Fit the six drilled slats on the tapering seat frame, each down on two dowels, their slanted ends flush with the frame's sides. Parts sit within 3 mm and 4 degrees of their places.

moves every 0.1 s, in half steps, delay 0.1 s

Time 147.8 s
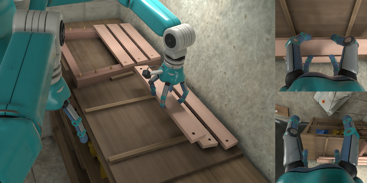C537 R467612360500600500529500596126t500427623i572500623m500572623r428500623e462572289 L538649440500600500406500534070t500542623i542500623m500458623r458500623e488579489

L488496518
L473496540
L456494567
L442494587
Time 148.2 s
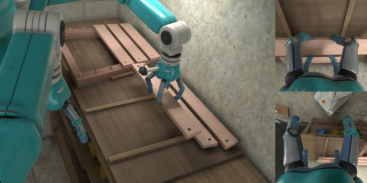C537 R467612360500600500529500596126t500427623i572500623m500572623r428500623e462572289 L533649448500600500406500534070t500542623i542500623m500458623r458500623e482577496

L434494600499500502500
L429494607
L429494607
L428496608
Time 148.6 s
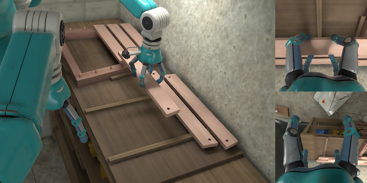C537 R467612360500600500529500596126t500427623i572500623m500572623r428500623e462572289 L519649471500600500406500534070t500542623i542500623m500458623r458500623e464567509

L429496607
L429494607
L428494608
L426494607499500502500
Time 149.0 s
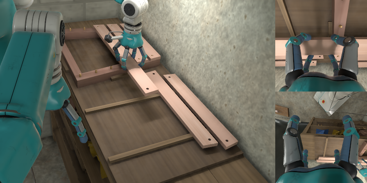C537 R466612360500600500529500596126t500427623i572500623m500572623r428500623e462572289 L504649494500600500406500534070t500542623i542500623m500458623r458500623e447555514

L428494608e438458499
L429494607
L429494607
L429496604
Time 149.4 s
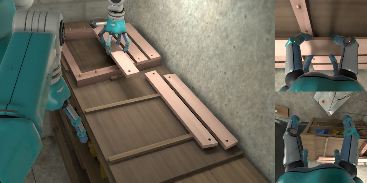C537 R466612360500600500529500596126t500427623i572500623m500572623r428500623e462572289 L489649518500600500406500534070t500541623i542500623m500458623r458500623e435547513

L436502597500500500500
L443510585
L461518558
L479522532
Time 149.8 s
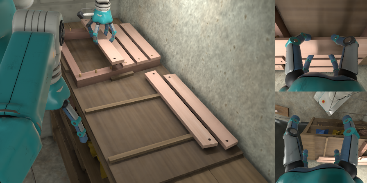C537 R466612360501600500529500596126t500427623i572500623m500572623r428500623e462572289 L477652536500600500406500534070t500541623i542500623m500458623r458500623e433546513

L491514513
hold
Lt500477494i467501489r533501489
hold
Li467501489r533501489
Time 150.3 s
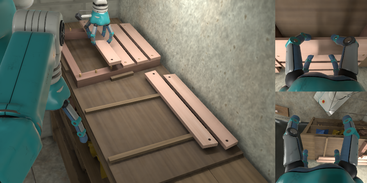C537 R466612360500600500529500596126t500427623i572500623m500572623r428500623e462572289 L476655538500600501406500534070t500542623i542500623m500458623r458500623e434547514

Li467501489r533501489
L498496499i467501489r533501489
L499496497i467501489r533501489
Li467501489r533501489
Li467501489r533501489
Li467502489r533502489
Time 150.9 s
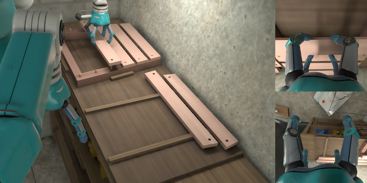C537 R466612360500600500529500596126t500427623i572500623m500572623r428500623e462572289 L476655537500600501406500534070t500542623i542500623m500458623r458500623e434547514

L500496500498500499500i467502489r533502489
L499500502i467502489r533502489
L496510502500500500500i467502489r533502489
L498518503502500501500i467502489r533502489
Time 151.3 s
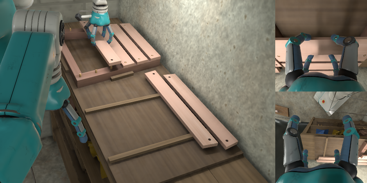C537 R466612360501600500529500596126t500427623i572500623m500572623r428500623e462572289 L476656538500600500406500534070t500542623i542500623m500458623r458500623e435548514

L499518502i467502489r533502489
L499518502i467502489r533502489
L497518501i467502489r533502489
L498514499i467502489r533502489
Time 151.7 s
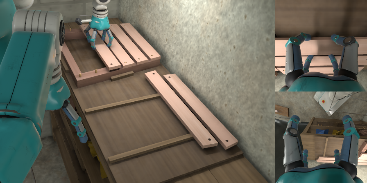C537 R466612360501600500529500596126t500427623i572500623m500572623r428500623e462572289 L476661538500600501406499534070t500542623i542500623m500458623r458500623e438551515

Li467502489r533502489
Li467502489r533502489
Li467502489r533502489
Li467502489r533502489
Lt500488498i482501497m500517497r517501497
Lt500501500i499500500m500501500r501500500
L500498500t500502500i501500500m500499500r499500500
L500496500t500502500i502500500m500497500r498500500
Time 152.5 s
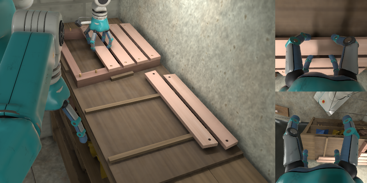C537 R466612360501600500529500596126t500427623i572500623m500572623r428500623e462572289 L476662538500600501406500534073t500544623i543500623m500458623r457500623e438551515

L500484500t500503500i503500500m500496500r497500500
L503466499t500504500i504500500m500494500r495500500
L514450486i503500500m500495500r495500500
L530440465m500497500r497500500
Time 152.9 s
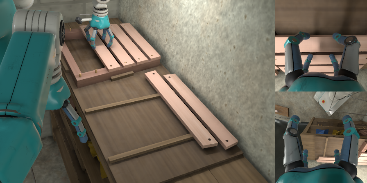C537 R466612360500600500529500596126t500427623i572500623m500572623r428500623e462572289 L477656537500600501406500534081t500547623i547500623m500453623r453500623e435548514

L549450444i501500500m500499500r499500500
L569474426
L579492413
L583498411t500499500
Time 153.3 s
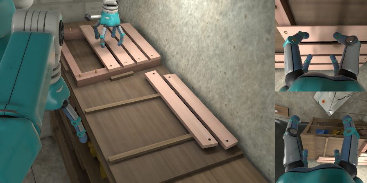C537 R466612360501600500529500596126t500427623i572500623m500572623r428500623e462572289 L491649521500600500406499534083t500548623i548500623m500452623r452500623e437548513

L581498410
L581498410
L583498408
L583498411
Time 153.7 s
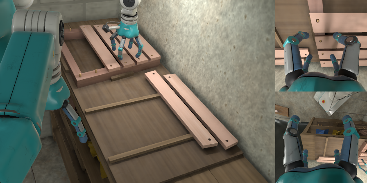C537 R466612360501600500529500596126t500427623i572500623m500572623r428500623e462572289 L509649501499600500406499534082t500547623i548500623m500452623r452500623e449557514

L583496411501500498500
L583496408e576548476
L580498409e581542465
L583498408
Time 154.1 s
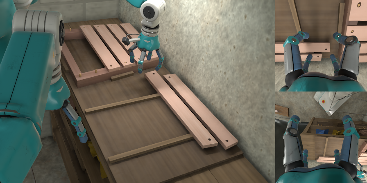C537 R466612360501600500529500596126t500427623i572500623m500572623r428500623e462571289 L527649481500600500406500534082t500547623i548500623m500452623r452500623e466567508

L581498410
L579498411
L574506417
L562520428
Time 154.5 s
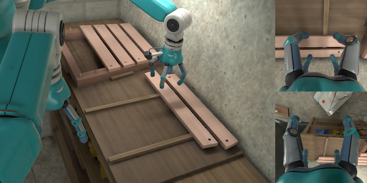C537 R466612360501600500529500596126t500427623i572500623m500572623r428500623e462572289 L544650462499600500406499534082t500547623i548500623m500452623r452500623e483577495

L543532449
L522536474
L508526491
hold
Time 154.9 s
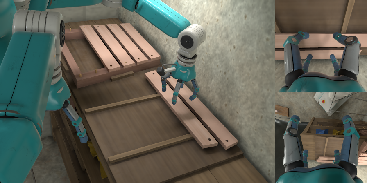C537 R467612360500600500529500596126t500427623i572500623m500572623r428500623e462572289 L551657454499600500406499534082t500547623i548500623m500452623r452500623e490583487

hold
hold
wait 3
L496496502
hold
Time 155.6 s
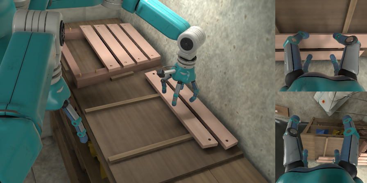C537 R467612360500600500529500596126t500427623i572500623m500572623r428500623e462572289 L551658455500600500406500534082t500547623i548500623m500452623r452500623e489583487

L499496502
hold
L498500499
L501518498
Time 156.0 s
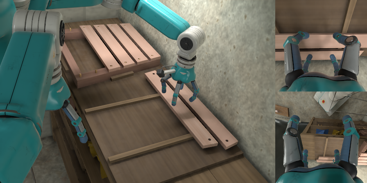C537 R467612360500600500529500596126t500427623i572500623m500572623r428500623e462572289 L551658455500600500406500534082t500547623i548500623m500452623r452500623e489584487

L504536498e506516487
L502540497e507516486
L501532498
L497518501
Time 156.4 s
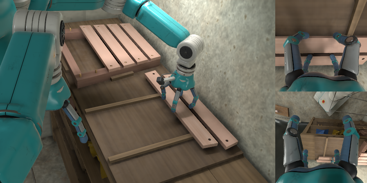C537 R467612360501600500529500596126t500427623i572500623m500572623r428500623e462571289 L552666454500600500406500534081t500547623i548500623m500453623r453500623e491587484

hold
Lm500499500
hold
Lt500496500i496500500r504500500
L502500504t500488500i488500500m500499500r512500500
L504502505t500488500m500499500r512500500
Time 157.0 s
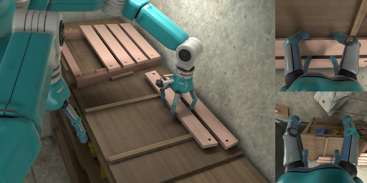C537 R466612360500600500529500596126t500427623i572500623m500572623r428500623e462572289 L552667454500600500406500534079t500545623i546500623m500453623r453500623e491588484

Lt500499500i496500500m500501500r501500500
Lt500492499i489500498m500515498r513500498
Lt500483496i476500494m500528494r526500494
L501496503t500475492i466500488m500536489r536500488
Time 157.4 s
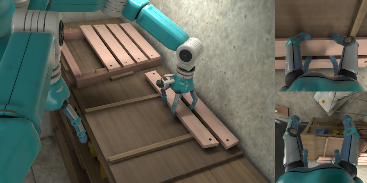C537 R466612360501600500529500596126t500427623i572500623m500572623r428500623e462572289 L552668454500600500406500534073t500543623i542500623m500456623r457500623e491588484

L499478502t500475493m500533490r534500489
L500456500
L501432498i468500489
L498420499
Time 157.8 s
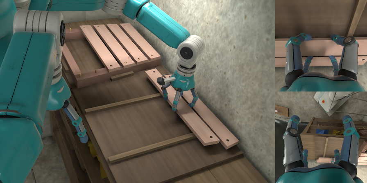C537 R467612360500600500529500596126t500427623i572500623m500572623r428500623e462572289 L552662455500600500406500534071t500541623i541500623m500457623r458500623e490584486

L498428499
L498446499
L499470502
hold
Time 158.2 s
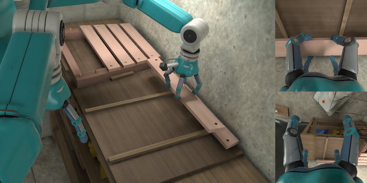C537 R467612360500600500529500596126t500427623i572500623m500572623r428500623e462572289 L552649455500600500406500534071t500541623i541500623m500457623r458500623e489579487

hold
L498494499
hold
hold
hold
L498494499
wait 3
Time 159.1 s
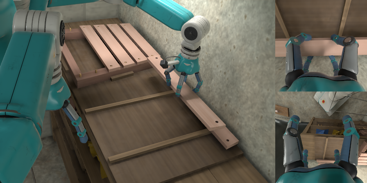C537 R467612360500600500529500596126t500427623i572500623m500572623r428500623e462572289 L552649454500600500406500534071t500541623i541500623m500457623r458500623e490579487

L479496510
L458496523500496500500
L438494538501480498500
L427494545501462498500
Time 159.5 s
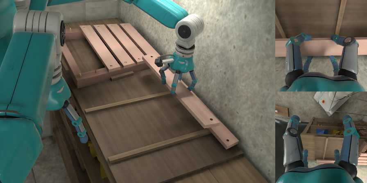C537 R467612360500600500529500596126t500427623i572500623m500572623r428500623e462571289 L545649459500600500404500528071t500541623i541500623m500457623r458500623e484577494

L420496548500448500500t500477494i468501490m499533490r534501489e438464557
L420496548500440500500i468501490m499533490r534501489e438460550
L423494547500436500500i468501490m499533491r534501489
L427494545500434500500i468501489m499532490r533501489
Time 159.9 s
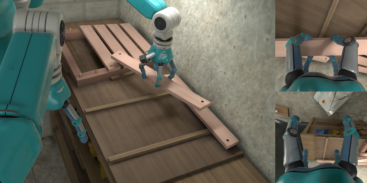C537 R467612360500600500529500596126t500427623i572500623m500572623r428500623e462572289 L528649469500600500401500485070t500541623i541500623m500457623r458500623e471569506

L430494544500432500500i468501489m499532490r533501489
L432494544501432498500i468501490m498532490r533501489
L433494542503430499500i468501490m498532490r533501489
L435496541502428501500i468501489m498532490r533501489
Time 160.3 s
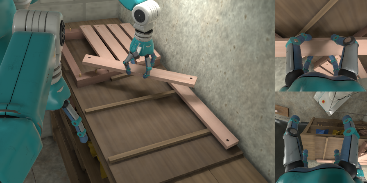C537 R466612360500600500529500596126t500427623i572500623m500572623r428500623e462572289 L513649479500600500421501438070t500541623i541500623m500457623r458500623e458562512

L439496541500428500500i468501489m498532490r533501489
L440494539500428500500i468501490m498532490r533501489
L439494541500428500500i468501490m498532490r533501489
L441496542501428498500i468502490m498532490r533502489
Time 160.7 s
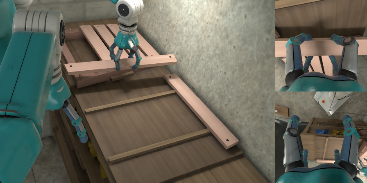C537 R466612360500600500529500596126t500427623i572500623m500572623r428500623e462572289 L500649488500600500465500406070t500541623i541500623m500457623r458500623e446554514

L441494542501428498500i468502490m498532490r533502489
L440494539502428501500i468502490m498532490r533502489
L442494541502428501500i468502490m498532490r533502489e455472496
L440496544500428500500i468502490m498532490r533502489
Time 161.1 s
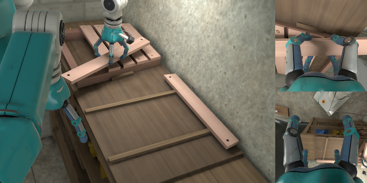C537 R466612360500600500529500596126t500427623i572500623m500572623r428500623e462572289 L488649497499600500520500402070t500541623i541500623m500457623r458500623e436547513

L440496547501430498500i468502490m498532490r533502489
L437496547503430499500i468502490m498532490r533502489
L436494549502432501500i468502490m498532490r533502489
L435494551500434500500i468502490m498532490r533502489
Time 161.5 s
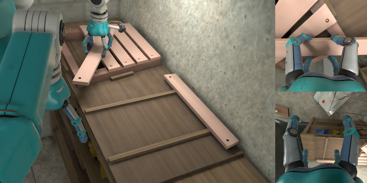C537 R466612360500600500529500596126t500427623i572500623m500572623r428500623e462572289 L474649507500600500567500426070t500541623i541500623m500457623r458500623e428540511

L428494558500442500500i468502490m498532490r533502489
L422496563500452500500i468502490m498532490r533502489e457482488
L419502564500462500500i468502490m498532490r533502489e461492493
L428510558500472500500i468502490m498532490r533502489e473500497
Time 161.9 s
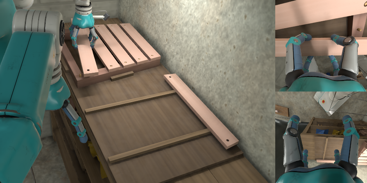C537 R466612360500600500529500596126t500427623i572500623m500572623r428500623e462571289 L458650521500600500590500457070t500541623i541500623m500457623r458500623e419536508

L449520541502482501500i468502490m498532490r533502489e492508504
L473526523502490501500i468502490m498532490r533502489
L489516509i468502490m497532490r533502489
Li468502490m497532490r533502489
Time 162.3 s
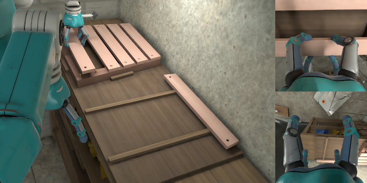C537 R467612360500600500529500596126t500427623i572500623m500572623r428500623e462572289 L451655527499600500594500465070t500541623i541500623m500457623r458500623e419539510

Li468502490m497532490r533502489
Li468503490m497532490r533503489
Li468503490m497532490r533503489
Li468503490m497532490r533503489
L500496500i468503490m497532490r533503489
Li469503489m497532490r533503488
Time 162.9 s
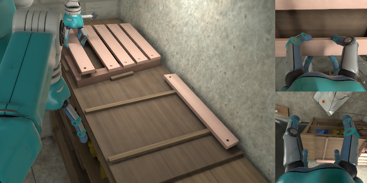C537 R466612360501600500529500596126t500427623i572500623m500572623r428500623e462572289 L451655527499600500594501465070t500541623i541500623m500457623r458500623e419539510

Li469503490m497532491r533503489
L500496500i469503490m497532491r533503489
Li469503490m497532490r533503489
L500496500i469503490m497532491r533503489
L495498497498498499500i469503490m497532491r533503489
L486500493497498498500i469503490m497532491r533503489
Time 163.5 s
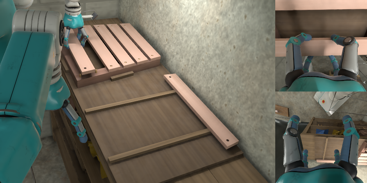C537 R466612360500600500529500596126t500427623i572500623m500572623r428500623e462572289 L451655527500600500594500466070t500541623i541500623m500458623r458500623e419539510

L478502490495500497500i469503490m497532491r533503489
L479504491i469503490m497532491r533503489
L484506494498500499500i469503490m497532491r533503489
L492506497i469503490m497532491r533503489
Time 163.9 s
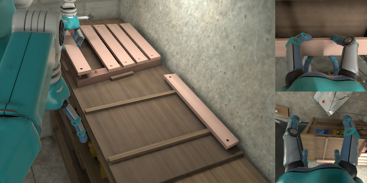C537 R466612360501600500529500596126t500427623i572500623m500572623r428500623e462572289 L447657525501600497594498466070t500541623i541500623m500458623r458500623e418539510

L498508499i469503490m497532491r533503489
L500512500i469503490m497532491r533503489
L500516500i469503490m497532491r533503489
L500518500i469503490m497532491r533503489
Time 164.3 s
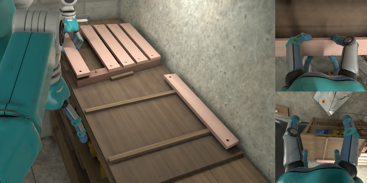C537 R466612360501600500529500596126t500427623i572500623m500572623r428500623e462572289 L447660526501600497594498466070t500541623i541500623m500457623r458500623e420541511

L501514498i469503490m497532491r533503489
Li469503490m497532491r533503489
L501502498i469503490m497532490r533503489
Li469503490m497532490r533503489
